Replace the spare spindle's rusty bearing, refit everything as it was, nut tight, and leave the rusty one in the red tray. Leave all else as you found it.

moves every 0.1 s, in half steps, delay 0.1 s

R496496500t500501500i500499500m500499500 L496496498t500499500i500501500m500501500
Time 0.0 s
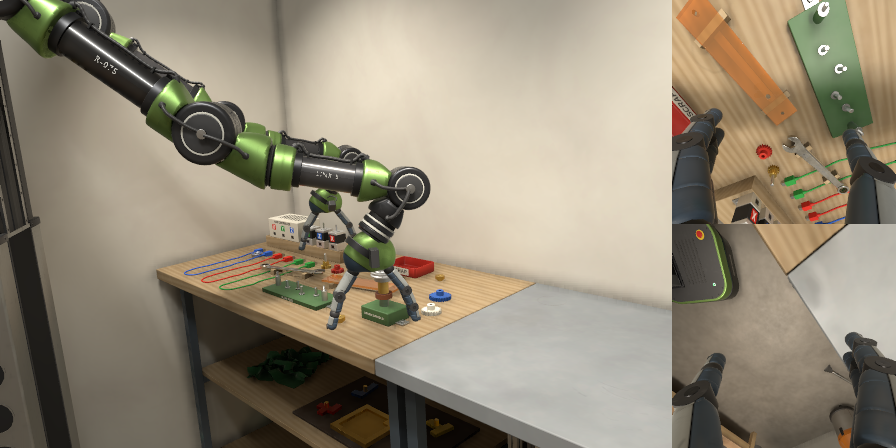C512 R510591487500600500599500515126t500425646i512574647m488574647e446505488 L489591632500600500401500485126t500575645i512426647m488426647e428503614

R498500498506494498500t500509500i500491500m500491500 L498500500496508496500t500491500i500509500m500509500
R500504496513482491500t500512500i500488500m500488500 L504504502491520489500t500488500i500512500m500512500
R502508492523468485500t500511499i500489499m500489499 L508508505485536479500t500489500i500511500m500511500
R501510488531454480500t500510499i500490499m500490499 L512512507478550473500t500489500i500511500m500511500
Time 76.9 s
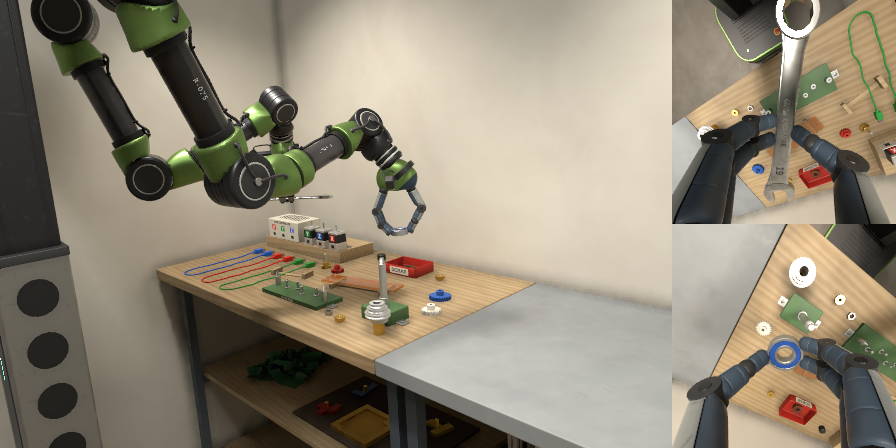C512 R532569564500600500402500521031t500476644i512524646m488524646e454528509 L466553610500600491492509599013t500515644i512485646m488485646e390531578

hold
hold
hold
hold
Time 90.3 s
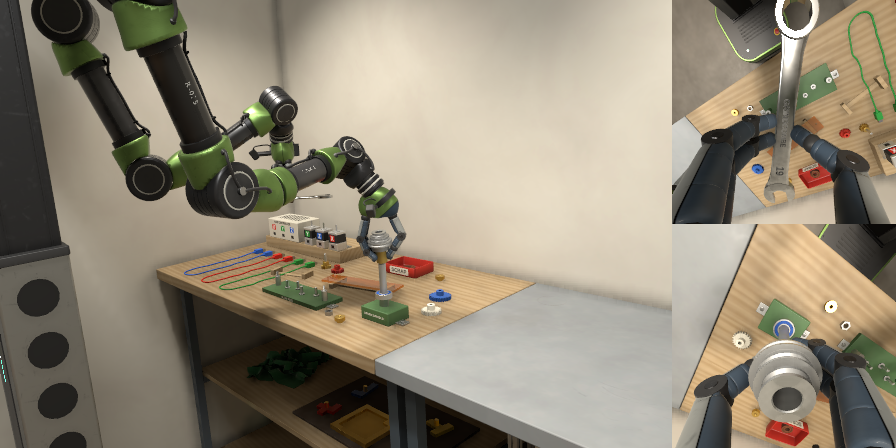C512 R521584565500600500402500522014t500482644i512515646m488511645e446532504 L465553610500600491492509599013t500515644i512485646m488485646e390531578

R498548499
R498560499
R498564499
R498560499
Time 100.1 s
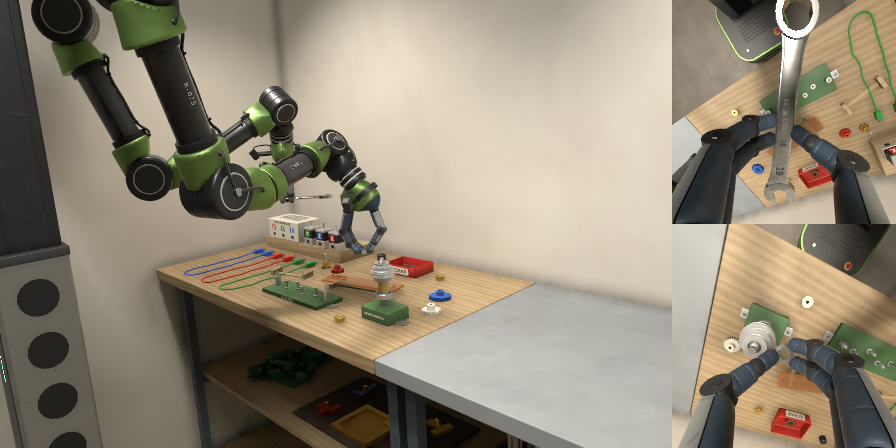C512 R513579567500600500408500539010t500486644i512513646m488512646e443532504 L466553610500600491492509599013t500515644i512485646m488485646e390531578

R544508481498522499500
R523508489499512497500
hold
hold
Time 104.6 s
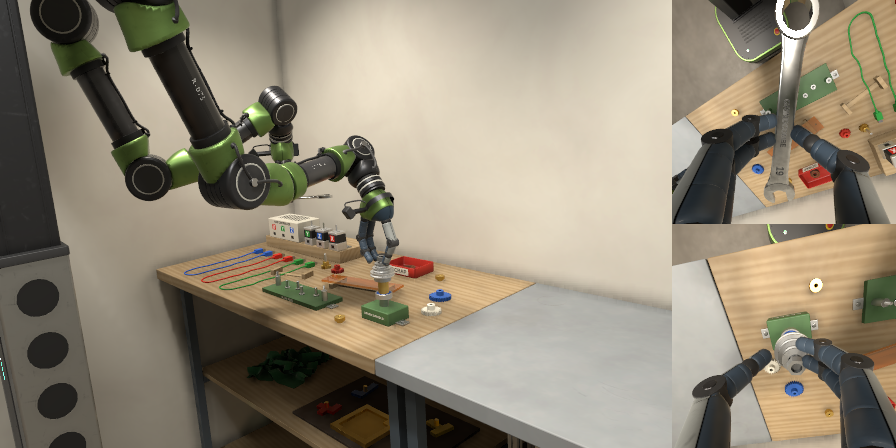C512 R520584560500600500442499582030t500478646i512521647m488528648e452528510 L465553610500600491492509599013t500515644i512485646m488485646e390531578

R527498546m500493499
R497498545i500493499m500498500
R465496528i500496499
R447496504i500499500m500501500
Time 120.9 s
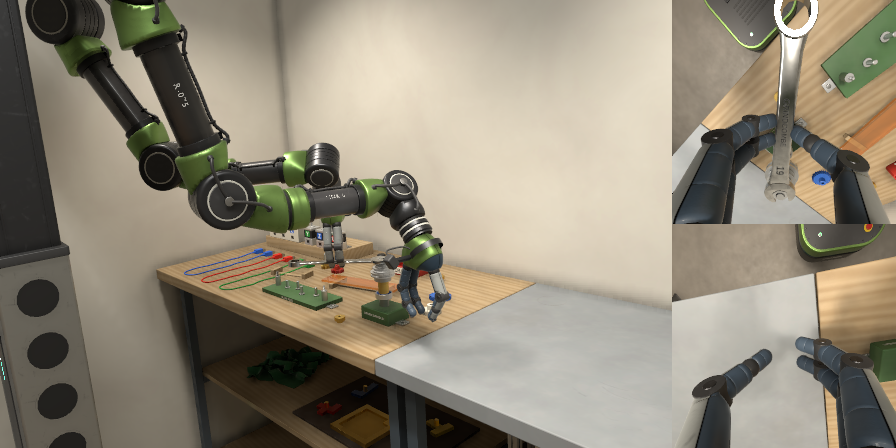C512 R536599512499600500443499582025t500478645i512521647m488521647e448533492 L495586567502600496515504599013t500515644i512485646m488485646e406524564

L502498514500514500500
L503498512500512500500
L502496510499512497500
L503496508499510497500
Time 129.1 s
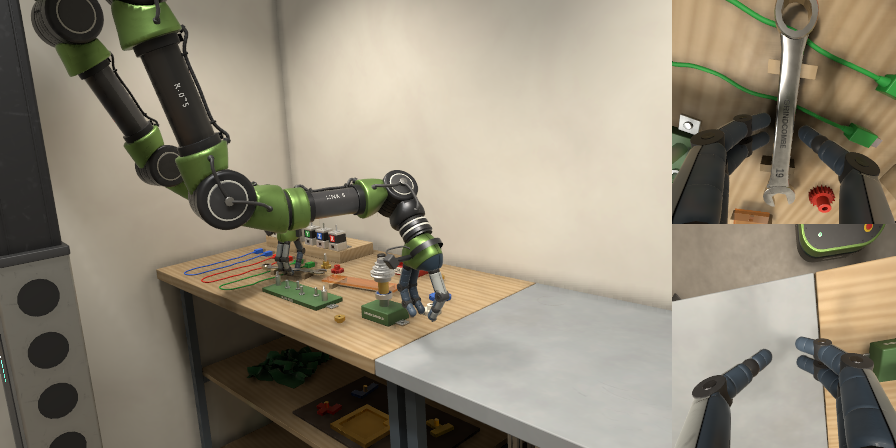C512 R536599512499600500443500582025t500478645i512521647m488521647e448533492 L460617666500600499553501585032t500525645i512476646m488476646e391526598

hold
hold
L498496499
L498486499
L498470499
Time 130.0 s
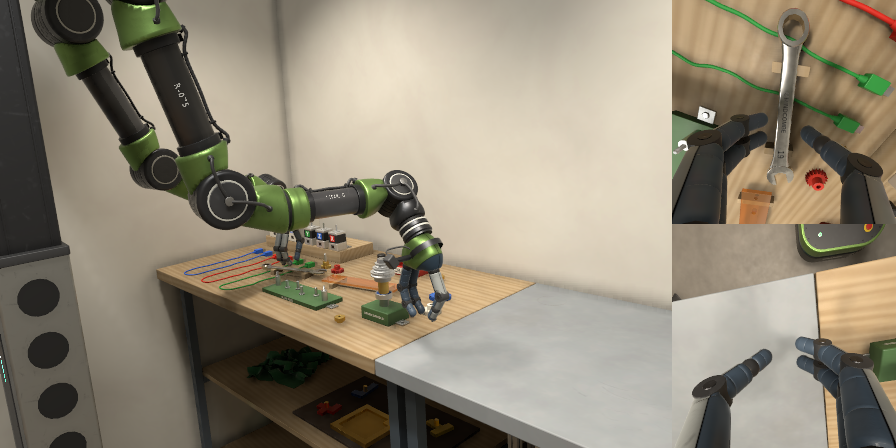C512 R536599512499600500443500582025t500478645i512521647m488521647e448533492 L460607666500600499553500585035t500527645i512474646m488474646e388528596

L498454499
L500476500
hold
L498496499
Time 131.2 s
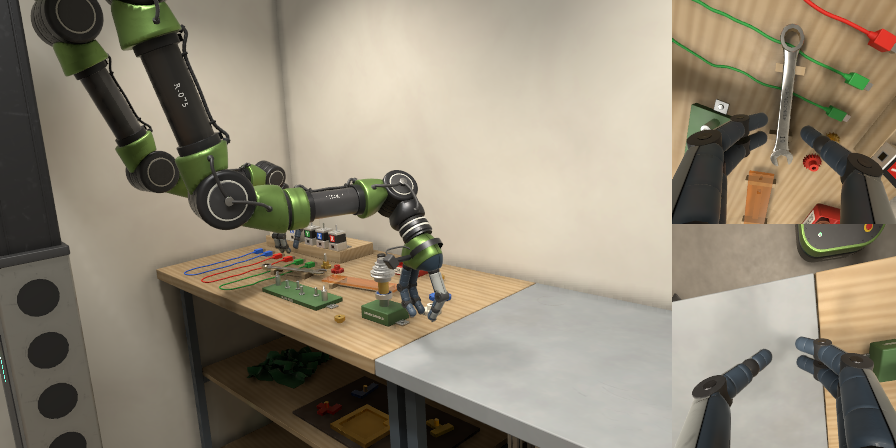C512 R536599512499600500443500582025t500478645i512521647m488521647e448533492 L459599666500600499553501585035t500527645i512474646m488474646e386529594

done
